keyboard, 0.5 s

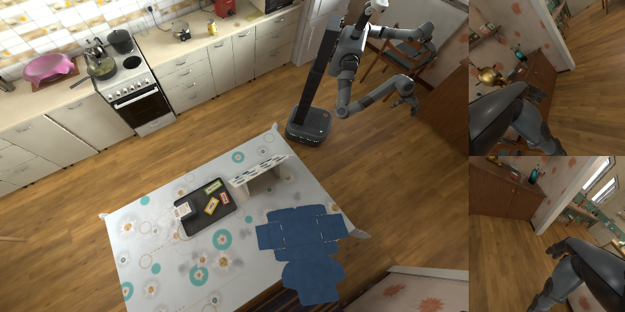R 1030 1117 861, 0 100 0, 92 0 -39, 96, tips 17 -13 122, 29 106 123, 6 107 125, -18 107 121. L 1332 1125 1326, 0 100 0, -92 0 39, 96, tips 17 13 122, 29 -106 123, 6 -107 125, -18 -107 121. Base. Camera 1403, -6 89 44, 100 7 0

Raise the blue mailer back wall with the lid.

R> a1 L> a1 B 89 -6 -8.4
